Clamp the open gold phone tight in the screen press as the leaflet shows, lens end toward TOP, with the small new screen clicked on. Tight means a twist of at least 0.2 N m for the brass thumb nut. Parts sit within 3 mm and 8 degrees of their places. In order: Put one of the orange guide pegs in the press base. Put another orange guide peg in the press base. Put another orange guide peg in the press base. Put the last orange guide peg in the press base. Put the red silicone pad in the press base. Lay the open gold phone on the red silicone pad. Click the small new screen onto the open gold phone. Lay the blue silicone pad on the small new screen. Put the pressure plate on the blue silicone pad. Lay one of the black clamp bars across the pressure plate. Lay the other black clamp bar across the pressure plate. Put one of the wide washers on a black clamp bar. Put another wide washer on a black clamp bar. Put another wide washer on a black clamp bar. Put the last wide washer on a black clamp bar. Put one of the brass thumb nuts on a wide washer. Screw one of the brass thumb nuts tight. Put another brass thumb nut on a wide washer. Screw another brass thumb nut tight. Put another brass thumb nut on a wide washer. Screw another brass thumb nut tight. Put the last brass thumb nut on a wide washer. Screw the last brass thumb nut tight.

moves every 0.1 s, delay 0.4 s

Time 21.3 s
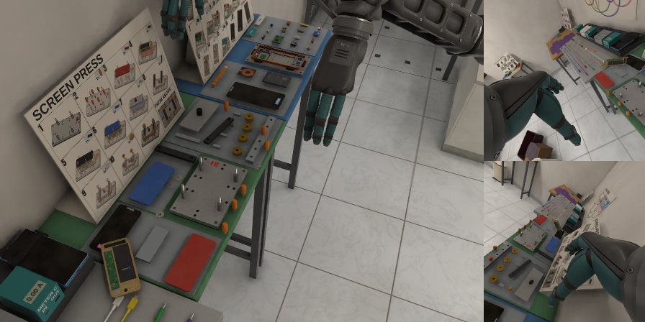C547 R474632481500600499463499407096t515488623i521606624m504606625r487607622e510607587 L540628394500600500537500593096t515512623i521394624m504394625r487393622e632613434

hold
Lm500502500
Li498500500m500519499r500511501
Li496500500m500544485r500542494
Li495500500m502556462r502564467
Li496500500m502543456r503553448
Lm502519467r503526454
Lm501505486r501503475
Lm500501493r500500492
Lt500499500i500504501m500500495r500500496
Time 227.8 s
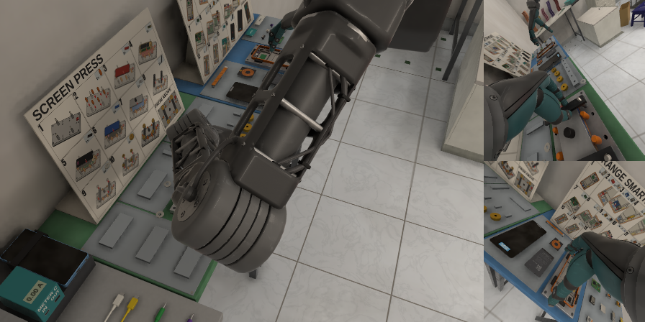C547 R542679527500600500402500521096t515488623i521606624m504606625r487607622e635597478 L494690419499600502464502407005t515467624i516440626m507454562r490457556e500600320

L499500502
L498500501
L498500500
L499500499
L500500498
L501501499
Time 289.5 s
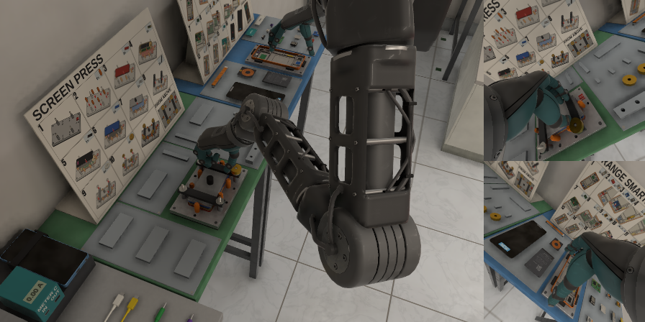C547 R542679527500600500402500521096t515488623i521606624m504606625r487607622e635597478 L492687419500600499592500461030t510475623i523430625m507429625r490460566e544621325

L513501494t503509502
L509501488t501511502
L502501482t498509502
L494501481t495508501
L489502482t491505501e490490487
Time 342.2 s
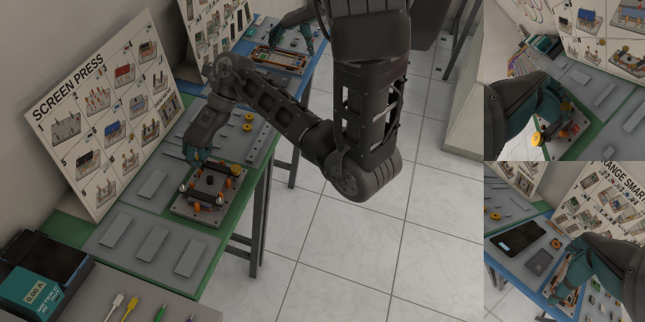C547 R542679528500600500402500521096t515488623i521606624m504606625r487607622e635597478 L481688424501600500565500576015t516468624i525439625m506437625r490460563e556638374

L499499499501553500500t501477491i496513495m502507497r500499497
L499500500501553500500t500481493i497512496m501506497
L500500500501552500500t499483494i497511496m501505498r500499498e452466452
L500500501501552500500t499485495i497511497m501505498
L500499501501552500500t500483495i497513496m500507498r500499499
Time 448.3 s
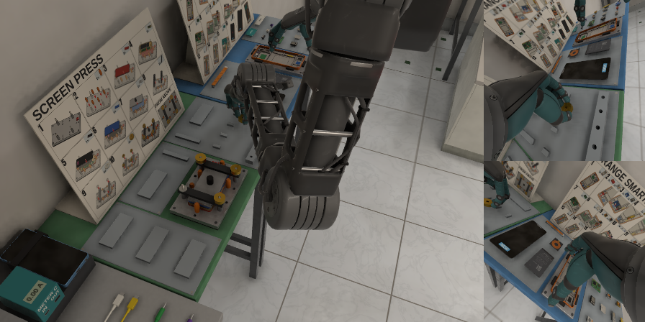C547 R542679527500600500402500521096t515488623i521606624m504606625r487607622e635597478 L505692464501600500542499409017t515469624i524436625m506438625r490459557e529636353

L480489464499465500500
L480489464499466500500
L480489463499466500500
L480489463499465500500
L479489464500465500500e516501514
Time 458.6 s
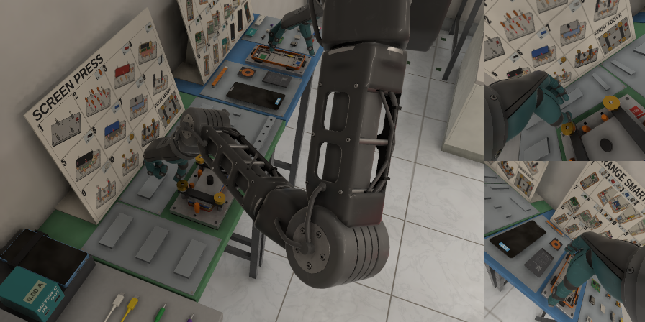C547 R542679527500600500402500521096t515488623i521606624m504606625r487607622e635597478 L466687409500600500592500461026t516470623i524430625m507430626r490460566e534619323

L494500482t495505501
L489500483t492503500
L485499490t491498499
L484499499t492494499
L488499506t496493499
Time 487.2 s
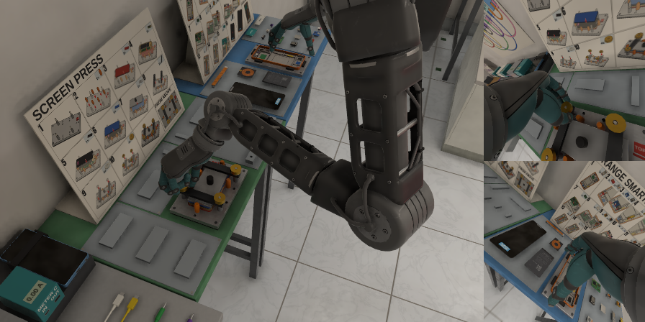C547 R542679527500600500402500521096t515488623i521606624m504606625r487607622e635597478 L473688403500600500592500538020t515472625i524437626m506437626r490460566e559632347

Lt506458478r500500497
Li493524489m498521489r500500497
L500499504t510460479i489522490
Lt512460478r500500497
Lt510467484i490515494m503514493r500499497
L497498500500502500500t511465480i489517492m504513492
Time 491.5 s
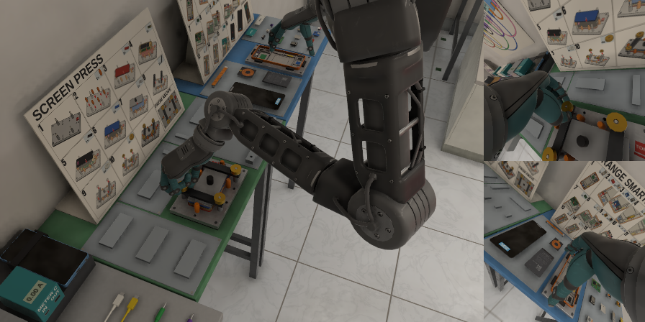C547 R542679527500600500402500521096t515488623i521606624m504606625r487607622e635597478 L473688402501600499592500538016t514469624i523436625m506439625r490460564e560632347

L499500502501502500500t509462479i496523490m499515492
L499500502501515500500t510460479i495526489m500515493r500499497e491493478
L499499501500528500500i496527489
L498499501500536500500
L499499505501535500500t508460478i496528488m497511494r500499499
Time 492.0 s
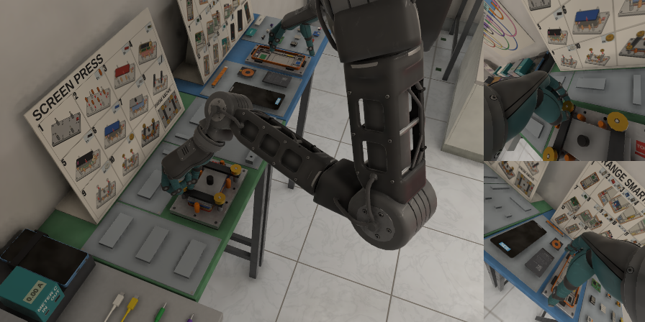C547 R542679527500600500402500521096t515488623i521606624m504606625r487607622e635597478 L473688402501600499592500538011t512466623i525436625m505443623r490460560e560632347

L500499507502523500500
Lt512465481i494529487m498509495r500498499
L502500507
hold
Lt510472487i496523491m501507496
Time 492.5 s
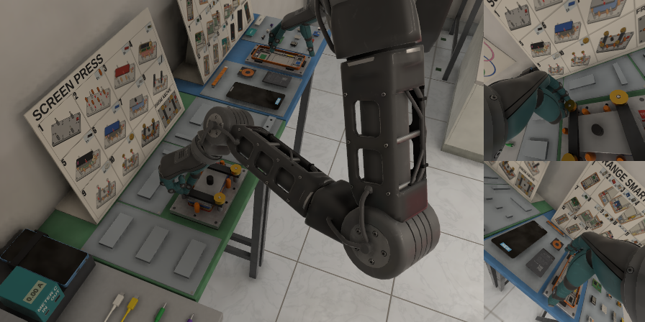C547 R542679527500600500402500521096t515488623i521606624m504606625r487607622e635597478 L472688400500600498600500495002t510461622i525437625m507451620r490459557e553624330

Lt504492497i498506498m501503498
Lt498508502i501494501m501502499
L507501507t499510502i502492501m500501499
Lt499511502i501492501m499499499
Lt503519503i500489500m500488502r500502504
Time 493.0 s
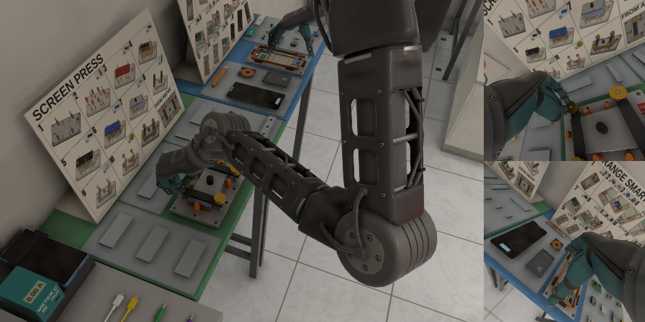C547 R541679527499600500402500521096t515488623i521606624m504606625r487607622e635597478 L471688401499600499599500488000t512454620i523442625m504449621r490457556e551622327

Lt507521504i501495500m501485503r500503506
Lt510523504m502486503r500502507
Lt511518503m502492502r500501506
Lt503503501i500501500r500500504
L499500499500501500500t499496501r500500503
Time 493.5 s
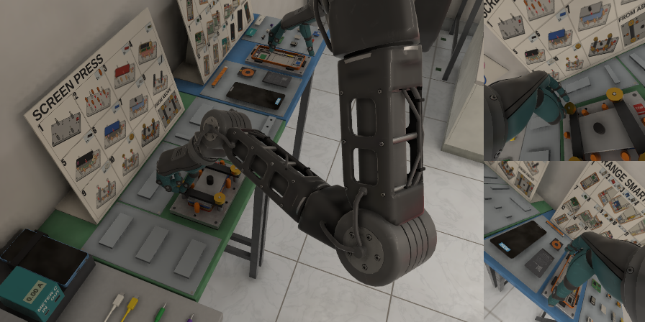C547 R542679527500600500402500521096t515488623i521606624m504606625r487607622e635597478 L472687402500600499599500487007t507460620i523431626m504445622r490457556e551622327

L500500500500503500500t497493500
L499499500500505500500m500499500
L499499500500504500500
hold
L500500500500501500500
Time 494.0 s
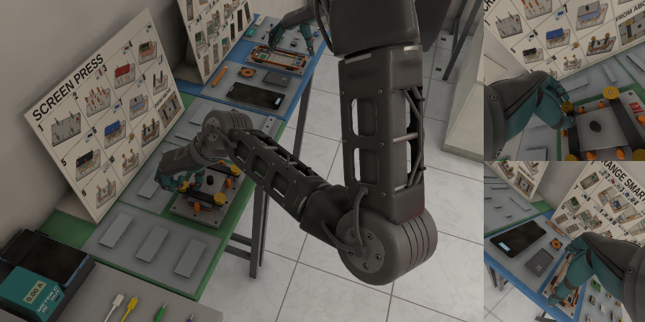C547 R542679527500600500402500521096t515488623i521606624m504606625r487607622e635597478 L473688402500600500599499487036t517481625i524429626m506431625r490460565e551622327

L500500500
hold
hold
hold
hold
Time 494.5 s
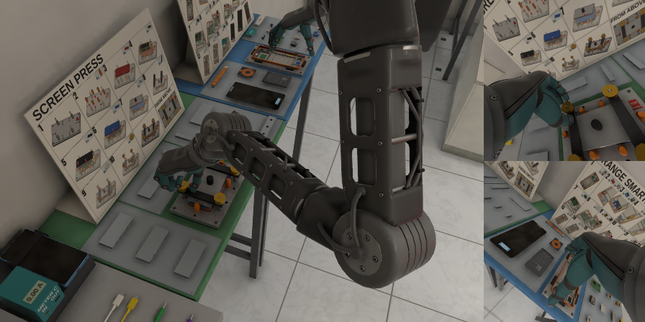C547 R542679527500600500402500521096t515488623i521606624m504606625r487607622e635597478 L473688402500600500598499482032t515477625i524430626m506430625r490460566e550621326

L500501499t500494500i500506500m500505500
hold
Li500507500
Lt500495500i500502500m500505500
Lt500500499m500505500
L500500500
Lm500505500
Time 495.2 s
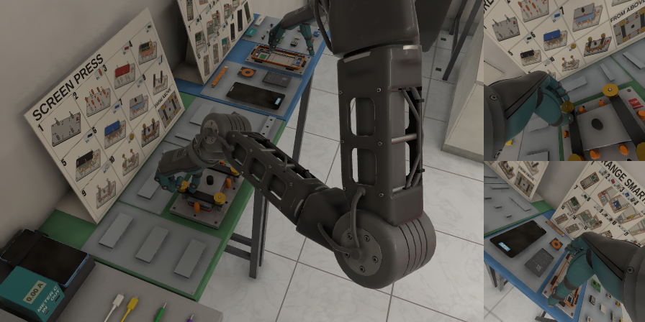C547 R542679527500600500402500521096t515488623i521606624m504606625r487607622e635597478 L473688402500600500598500482025t515473625i524433626m506433625r490460566e550621325

Lm500505500
Lt501494499i499506498m500503499
Lt502477493i498514496m500509495r500500498
Lt504465485i497520492m499515491r500500497
Lt503470488i497518494m499512493
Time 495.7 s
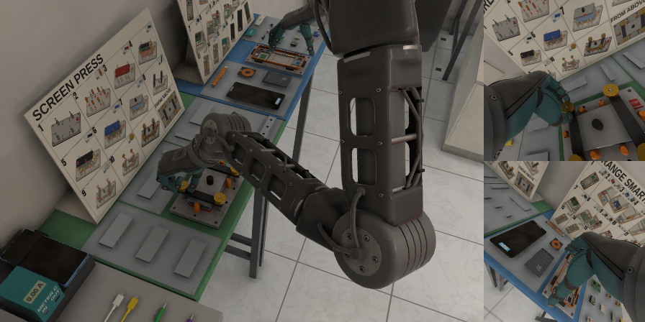C547 R542679527500600500402500521096t515488623i521606624m504606625r487607622e635597478 L472688402500600500598500482021t515472624i524434626m506439625r490460566e549621325

L500499501500502500500t505471488i497519493m500512494r500500497
L502499504500508500500t509471487i496523491r500500497
L502499506501515500500t510469484i496526489m500505498e483487485
L504499508501519500500t510465481i495528488m499505498r500500497e478484482
L505499510501521499500m499504499
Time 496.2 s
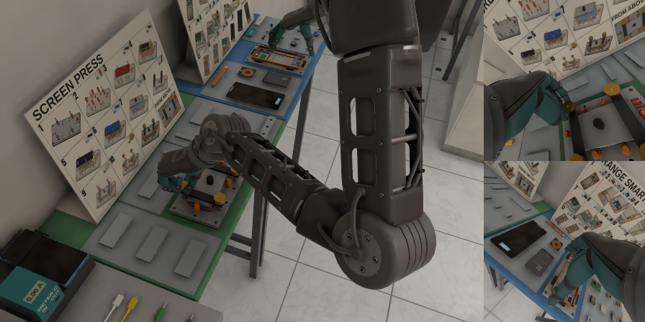C547 R542679527500600500402500521096t515488623i521606624m504606625r487607622e635597478 L472688401500600499598500482008t511465622i524436626m505448621r490460563e549621325

L506500512501521499500t511462480i489531487m500506499r500499497
L506500512502520499500t512462479i491533485m500504499
L507500512502513499500t509462479i493529489m500509495r500499498
Lt509467483i494526490m500506496r500499498
Lt511476489i495522492m500504498
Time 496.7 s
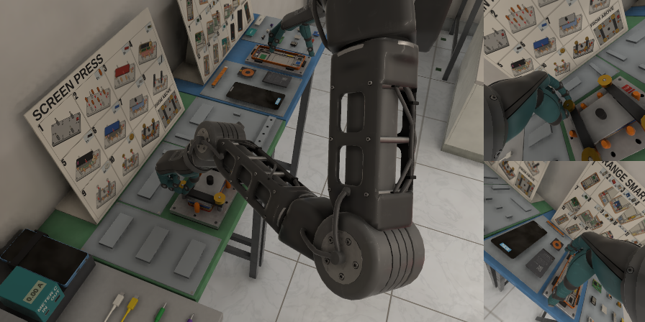C547 R541679527500600500402500521096t515488623i521606624m504606625r487607622e635597478 L472688401500600498590499456004t511464622i527435626m505453619r490459559e542615318

Lt512479492i496520493r500499499
Lt511484495i496517494m502507497
L508505504t510492498i497510496m501502499r500500502
L507505501t509507502i499498498m501490501r500502506
L506506500502497498500t507518503i499490499m501482502r500501507
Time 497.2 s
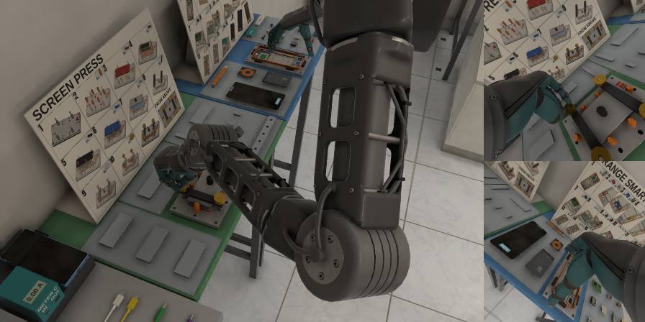C547 R541679527499600500402500521096t515488623i521606624m504606625r487607622e635597478 L471687403499600498583500444000t506457620i524440626m504450622r490458556e536611315

L505506499501493498500t508520504i500489499m501483502r500500507
L505505499500489499500t510524505i499490500r500501505
L505506499500486499500t511523504i500496500
L502503500500484500500t506510501r500501502
L499500500500484500500t499499500i500501500
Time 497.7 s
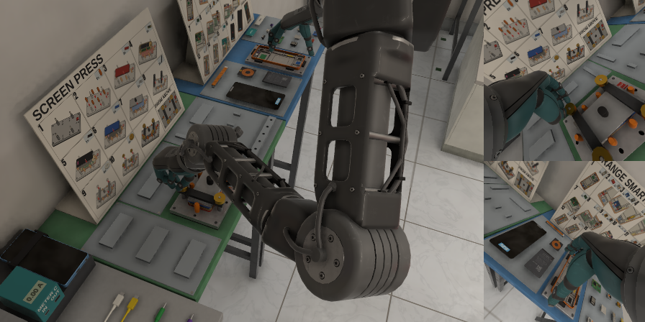C547 R541679527500600500402500521096t515488623i521606624m504606625r487607622e635597478 L471687402499600500584501446009t508460620i524436625m506437624r490459562e536610314

L500499500500485500500t497494500
L501500500500485500500t497494500
L500500500500489500500
L500500500499494500500
hold
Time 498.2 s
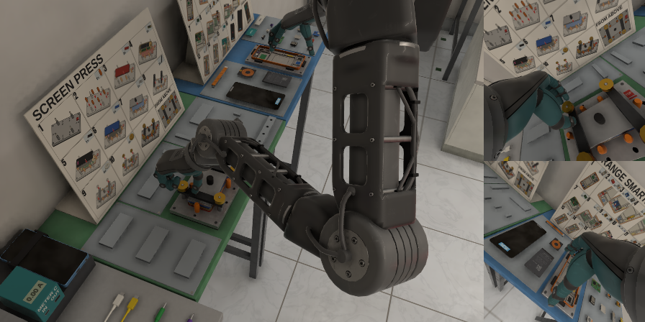C547 R542679527500600500402500521096t515488623i521606624m504606625r487607622e635597478 L472688402500600500595499468037t517482625i524429625m506430625r490460566e544617320

hold
hold
hold
hold
L500488500
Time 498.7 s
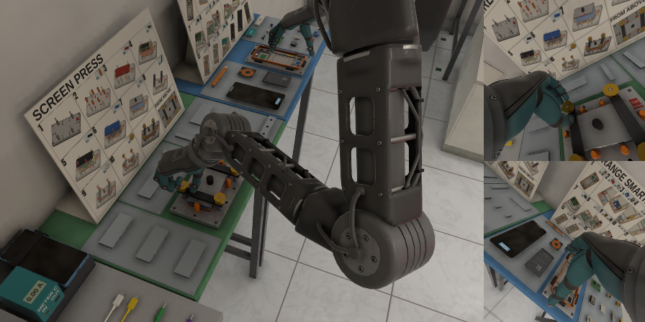C547 R542679527500600500402500521096t515488623i521606624m504606625r487607622e635597478 L472688402501600499598499481032t515477625i524430625m506430625r490460566e549621325

L500477499t500506500i500494501m500493501
L499472495t500514500i500486501m500485501
L497475489500501500500i500487500m500487500e492485483
L493481477500505500500
L489487464500508500500
L488490456500509500500m500499500
L488490455500508500500
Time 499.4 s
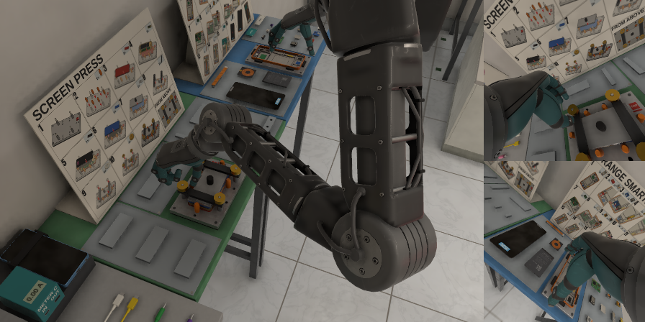C547 R542679527500600500402500521096t515488623i521606624m504606625r487607622e635597478 L472681401500600499598499481043t515482625i524424626m506424626r490460566e548619323

L488491457500508500500
L488492459500508500500
L492494472500506500500e481454485
Le489478494
hold
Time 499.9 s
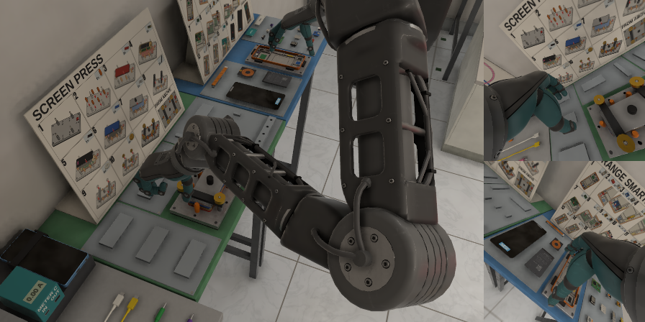C547 R542679527500600500402500521096t515488623i521606624m504606625r487607622e635597478 L468673384500600499595500469060t515491625i524416625m506416625r490460566e541597305

hold
L499500499500500500500
hold
hold
hold
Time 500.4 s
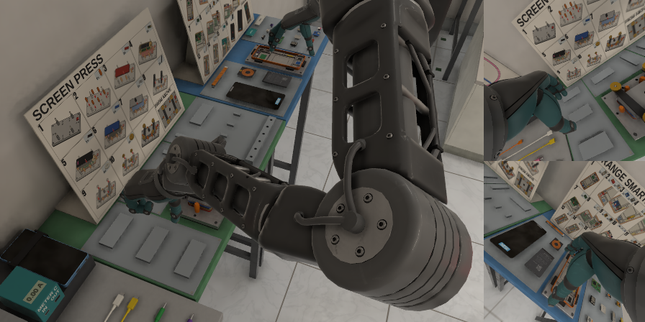C547 R542679527500600500402500521096t515488623i521606624m504606625r487607622e635597478 L464671373500600500592500461060t515491625i524416625m506416625r490460566e534579298

hold
hold
hold
hold
hold
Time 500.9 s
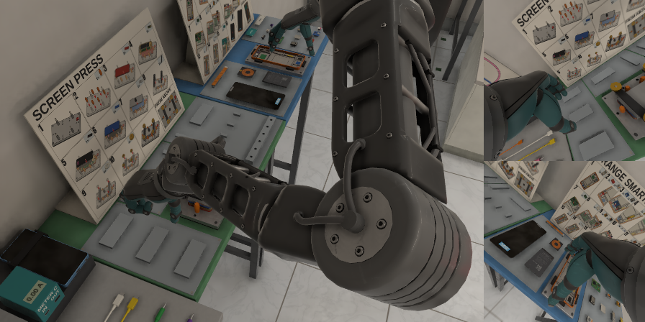C547 R542679527500600500402500521096t515488623i521606624m504606625r487607622e635597478 L464671373500600500592500461060t515491625i524416625m506416625r490460566e534579298

hold
hold
hold
hold
hold
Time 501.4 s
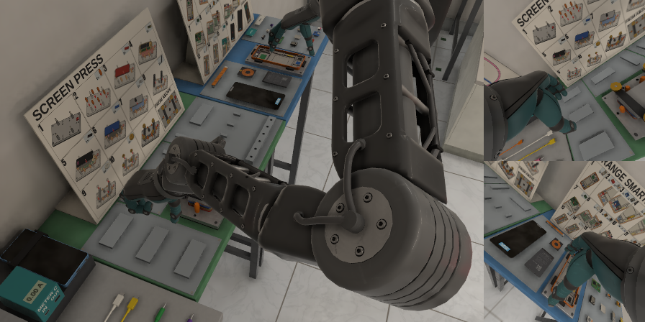C547 R542679527500600500402500521096t515488623i521606624m504606625r487607622e635597478 L464671373500600500592500461060t515491625i524416625m506416625r490460566e534579298

done
